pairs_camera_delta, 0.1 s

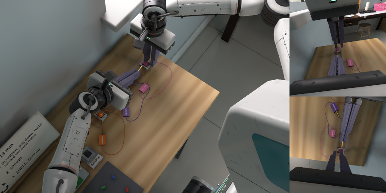R 19 -120 1013, -3 42 91, -80 -55 23, 16. L -32 -73 1004, 49 -38 78, 80 55 -23, 2. Base. Camera 907, 2 -43 -90

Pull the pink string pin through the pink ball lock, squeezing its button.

R: position x=-5 y=+2 z=-8 rotation rx=-2.4 ry=-1.5 rz=+0.6 | L: position x=-12 y=+12 z=-11 rotation rx=-4.6 ry=-2.9 rz=+1.2 grip=-2 | base forward=+0 left=+0 turn_left=+0.0
